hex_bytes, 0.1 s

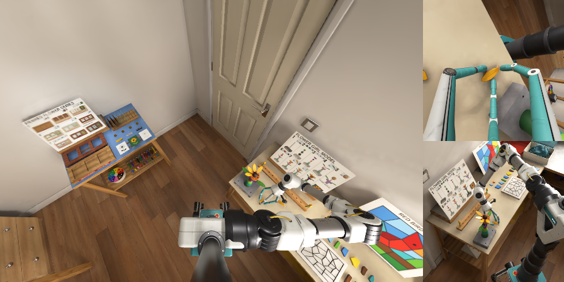R 368 1137 126, -45 82 -35, -85 -28 43, 36, tips 0 -24 199, 21 12 200, -21 12 199. Base. Camera 1155, -1 87 49, 100 1 0

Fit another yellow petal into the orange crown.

800800800800800800CC28008008008008008008177F1800800800800
